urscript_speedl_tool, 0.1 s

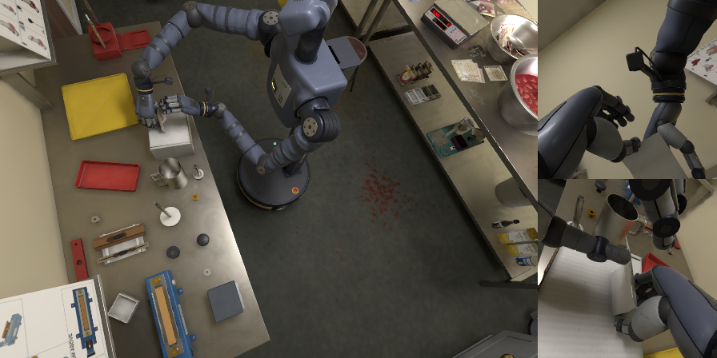R -368 1078 636, 6 100 3, -8 4 -100, 27, tips 15 25 124, 22 68 125, 4 67 124, -13 69 121, -27 70 109. L -310 965 630, -94 26 -22, 25 97 6, 25, tips 15 -25 124, 21 -65 125, 4 -65 125, -13 -65 121, -28 -68 109. Base. Camera 2062, 11 94 33, 99 -11 0

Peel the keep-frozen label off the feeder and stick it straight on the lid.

speedl(in_tool([0.000, 0.000, 0.000, 0.00, 0.00, 0.00]), a=5) # right
rq_move(180) # right
set_thumb([0.000, 0.000, 0.000]) # right
set_index([0.000, 0.000, 0.000]) # right
set_middle([0.000, 0.000, 0.000]) # right
set_ring([0.000, 0.000, 0.000]) # right
set_little([0.000, 0.000, 0.000]) # right
speedl(in_tool([0.000, 0.000, 0.000, 0.00, 0.00, 0.00]), a=5) # left
rq_move(187) # left
set_thumb([0.000, 0.000, 0.000]) # left
set_index([0.000, 0.000, 0.000]) # left
set_middle([0.000, 0.000, 0.000]) # left
set_ring([0.000, 0.000, 0.000]) # left
set_little([0.000, 0.000, 0.000]) # left
set_base([0.000, 0.000, 0.00])
